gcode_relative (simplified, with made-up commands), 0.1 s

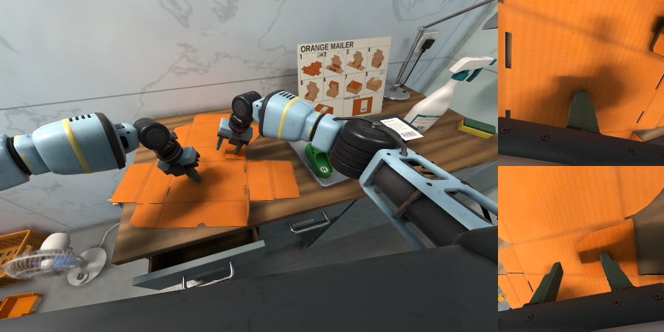R 646 9 35, 13 37 -92, -12 -92 -38, 59. L 537 122 17, -2 -32 -95, -8 -94 32, 0. Base. Head -8 50. Camera 176 -10 483, 64 -9 -77, -14 -99 0

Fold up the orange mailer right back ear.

T1 G91 G1 X-0.8 Y0.1 Z1.8 A0.0 B0.0 C0.0 S59.5
T2 G91 G1 X0.0 Y0.0 Z0.0 A0.0 B0.0 C0.0 S0.5
